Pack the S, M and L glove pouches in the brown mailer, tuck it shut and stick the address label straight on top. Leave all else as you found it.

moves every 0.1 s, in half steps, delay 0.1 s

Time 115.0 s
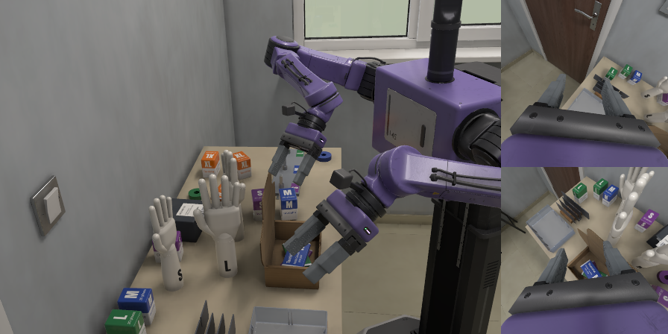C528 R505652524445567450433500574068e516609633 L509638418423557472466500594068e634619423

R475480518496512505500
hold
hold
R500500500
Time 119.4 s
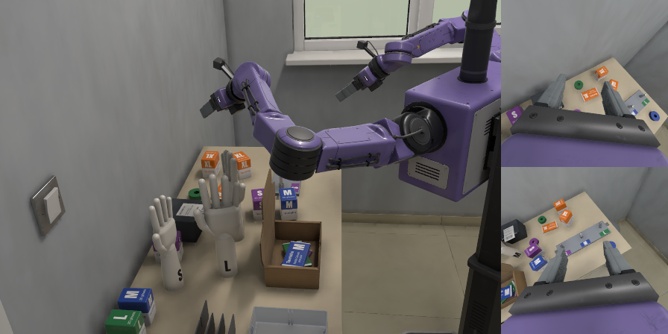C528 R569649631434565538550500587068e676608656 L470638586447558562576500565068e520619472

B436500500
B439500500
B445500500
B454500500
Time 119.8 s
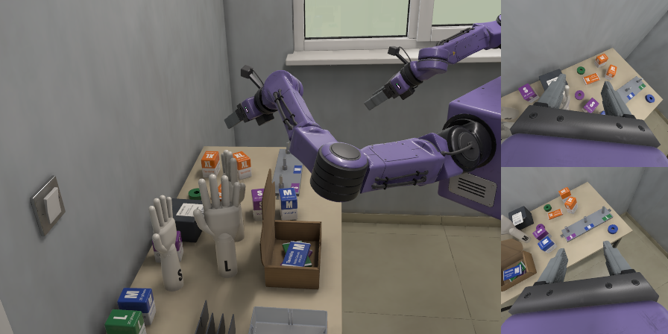C528 R587649611434565538550500587068e693608636 L488638566447557562576500565068e537619452

B465500500
B477500500
B489500501
B497500505
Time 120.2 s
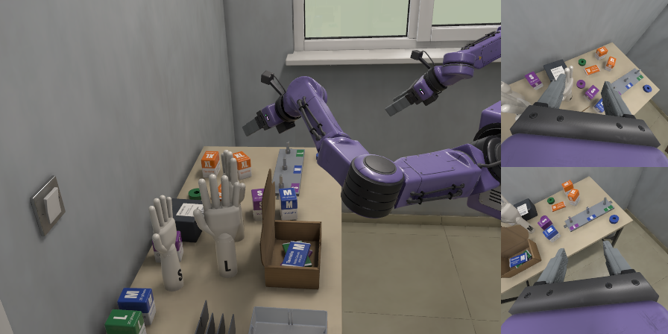C528 R594649602434564538550500587068e700608628 L495638558447557562576500565068e544619443

B501500515
B501500528
L499498494 B500500541
R499498494 L500498491 B499500552
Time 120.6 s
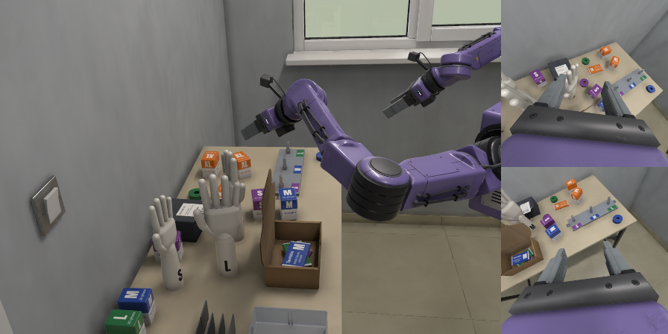C528 R588649600432565534545501589068e691609630 L491638550443558559572500569068e549619435

R499498494 B500500561
B500500568
B500500573
L499500498 B500500577
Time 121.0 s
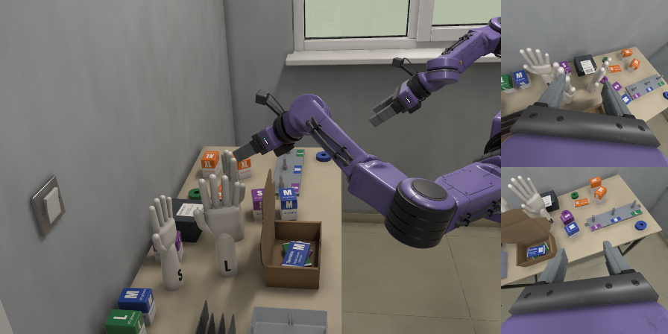C528 R569649580426565519525500597068e666608632 L486638511432558546556500583068e565619413

B500500579
B500500579
B500500576
R500500500 B500500571
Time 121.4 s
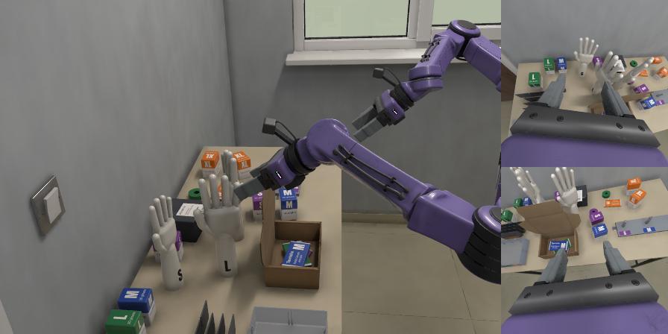C528 R555649556424565502502500600068e636608629 L490638469423557529535500594068e589619393

B500500564
R501500502 B500500555
L501500502 B500500545
L500500504 B500500534
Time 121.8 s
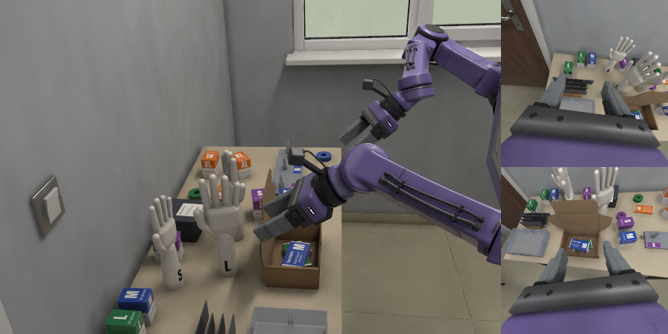C528 R548649538425565490487500599068e616608622 L497638442420557517521500598068e609619381

B500500523
R500500504
L498500505
hold
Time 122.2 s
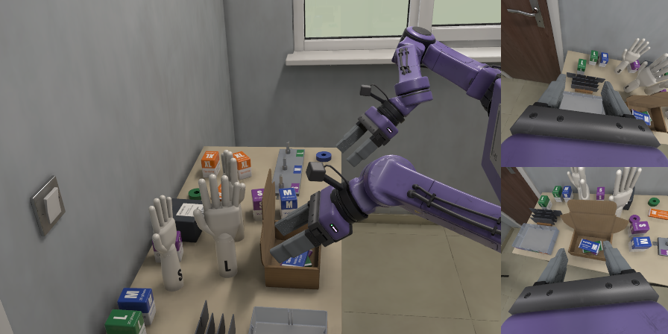C528 R547649532425565486482500598068e611608620 L501638433419557512515500599068e614619379

hold
hold
hold
R488532511500506500493 L502508524510494497500
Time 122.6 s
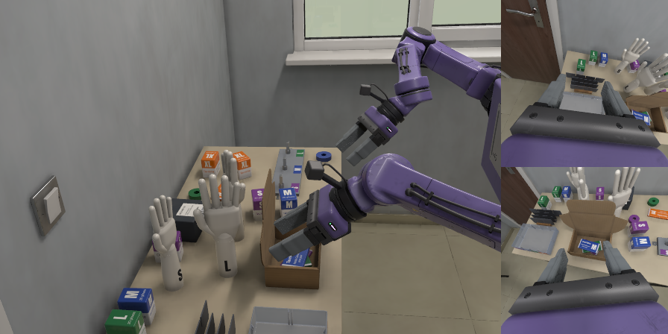C528 R547649532425565486482500598068e612608621 L501638434419557512515500599068e613619380

R473564526501512497484 L505516552519486492503
R459598538500518496500 L507524578528478489500
R449616545502520495492 L507528594534474487505
R447626549502522495500 L507530598535472486500
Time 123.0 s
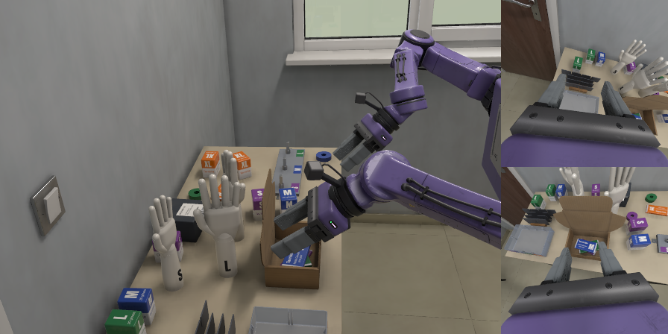C528 R542659536425566491488500599044e609613620 L502641442420559512507489599068e609614383

R447628549502524495493 L509530602537470485505
R447628549500524496500 L511530601537470485500
R447628549500526496500 L511532601537470485500
R447630549500524496500 L511532601535470486500
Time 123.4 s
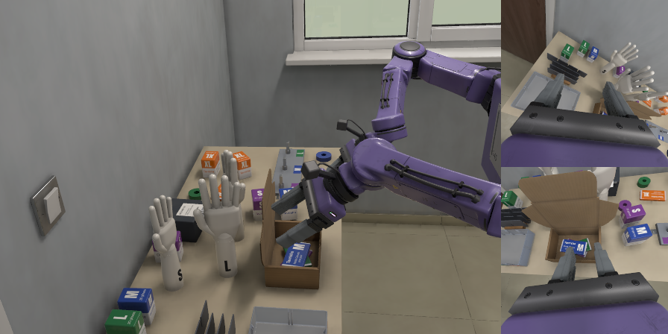C528 R533680544427568501501500600037e605622618 L503646458424563512489470595074e599607390

R447628544500524496500 L510532604535468486503
R454614536500518496500 L510528604535468486500
R461594525501514497500 L511528605535466486500
R476560515 L511528605535468486500
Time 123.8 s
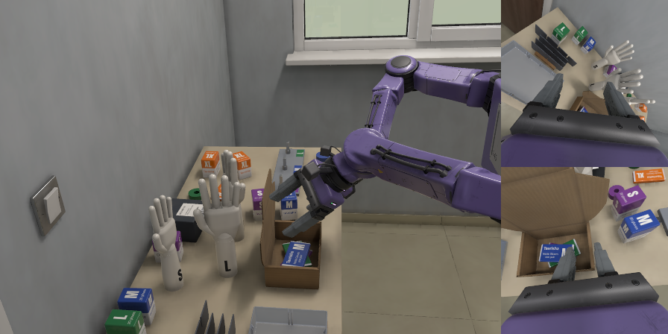C528 R524701551430571510514500599037e600631614 L504651476427568511468452582077e590603401

R488532507 L512528607535466486503
L510528608535466486500
L510528608533466485500
L510528608533466485500
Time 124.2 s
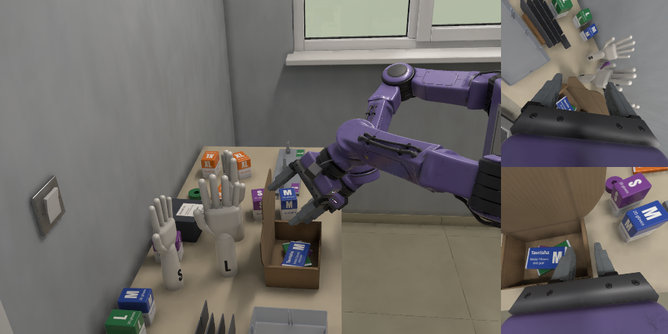C528 R523705552430571512516500599037e599633613 L506656494431571511449441563080e580602414

L508528604531466486500
L508528600531464486500
L505528590531464486500
L501528579532464488500
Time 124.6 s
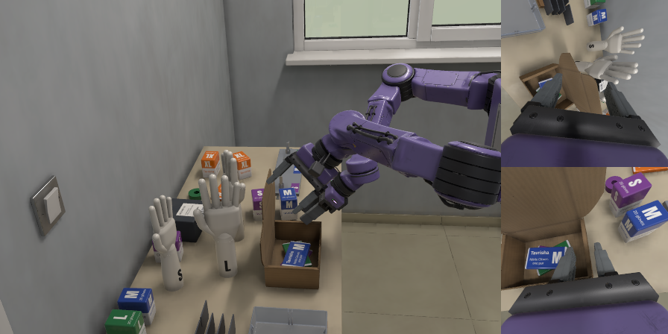C528 R523705552430571512516500599037e599633613 L507660508434575510435438544080e573604428

L498528564531464490500
L497524549528468492500
L496520536523474492500
L496512522515484494500
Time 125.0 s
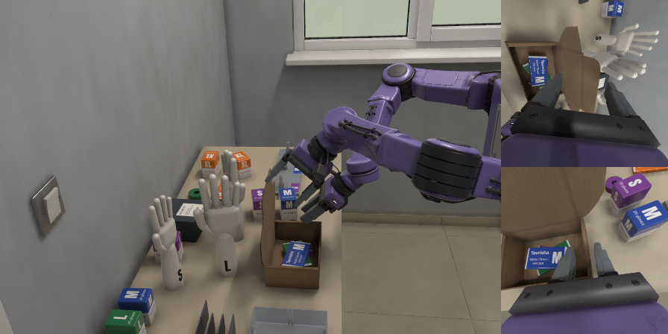C528 R523705552430571512516500599037e599633613 L507664518437577510425437520080e570608436

L497506511508492498500
hold
hold
hold
